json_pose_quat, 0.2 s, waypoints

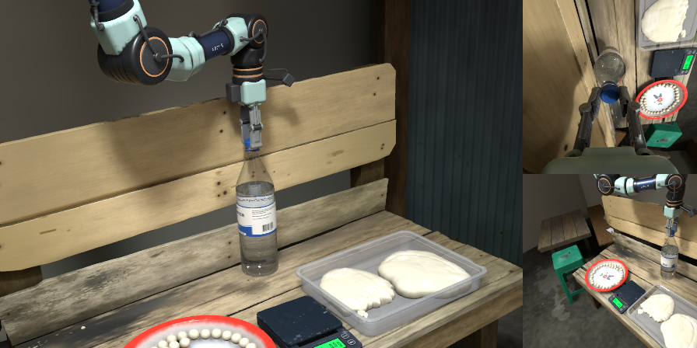R 407 143 322, -1 0 -100, -14 -99 0, 30. Camera -314 -988 742, 51 78 -35, 82 -56 -6
{"arm": {"position": [0.407, 0.143, 0.322], "rotation": [0.001, -0.998, 0.070, 0.006], "gripper": 0.030}}

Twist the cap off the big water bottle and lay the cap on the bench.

{"arm": {"position": [0.407, 0.143, 0.324], "rotation": [0.000, -1.000, -0.004, 0.006], "gripper": 0.000}}
